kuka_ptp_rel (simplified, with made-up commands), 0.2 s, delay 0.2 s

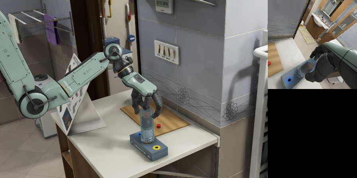R joints -1 6 108 -32 -94 53, 564 -91 179, 0 0 -100, 49 -87 0, 61, tips 18 14 149, 31 94 150, 8 95 150, -13 50 69. Torso joints 838. Base. Camera 6 -1056 753, 43 81 -39, 87 -49 -7

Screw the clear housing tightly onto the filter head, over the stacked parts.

PTP_REL {A1 4.56, A2 -1.81, A3 2.02, A4 10.26, A5 5.38, A6 -16.52}
GRIP(62.6)
SET_index({index_x -1.0, index_y 0.2, index_z 0.0})
SET_middle({middle_x -0.2, middle_y -1.5, middle_z 0.0})
SET_ring({ring_x 0.0, ring_y 0.9, ring_z 1.5})
